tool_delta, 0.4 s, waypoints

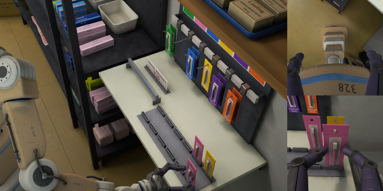R 153 1027 595, 87 18 45, 46 0 -89, 28, tips 0 -23 147, 0 22 147. L -471 687 1048, 0 100 0, 89 0 -45, 126, tips 0 75 146, 0 -74 147. Base. Camera 1124, 1 73 68, 100 -1 0

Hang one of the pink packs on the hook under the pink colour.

R501500504500500500498t500503500i500497500 L500500500 B500500500
